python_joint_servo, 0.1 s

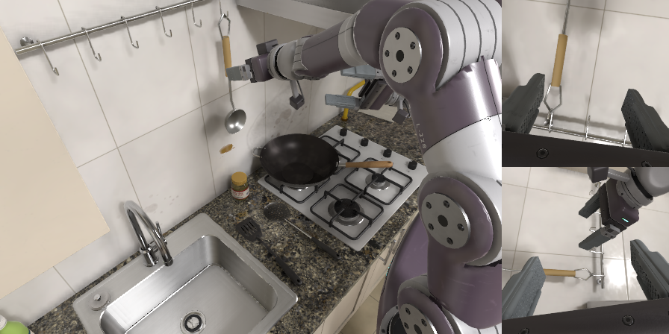R joints 39 11 30 130 -77 -98 77, 418 -200 566, 76 62 17, -35 18 92, 94. L joints -33 14 18 88 -111 16 118, 596 -90 608, 88 -26 -41, 28 96 1, 85. Torso joints 984. Camera 137 466 946, 48 -57 -67, -79 -62 -4
right.servo_j([0.674, 0.201, 0.529, 2.261, -1.337, -1.705, 1.345])
right.gripper.move(0.094)
left.servo_j([-0.575, 0.252, 0.321, 1.539, -1.934, 0.283, 2.063])
left.gripper.move(0.085)
torso.move(0.984)

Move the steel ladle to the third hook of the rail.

right.servo_j([0.674, 0.203, 0.529, 2.259, -1.337, -1.705, 1.346])
left.servo_j([-0.592, 0.291, 0.413, 1.416, -2.073, 0.342, 2.199])
left.gripper.move(0.058)
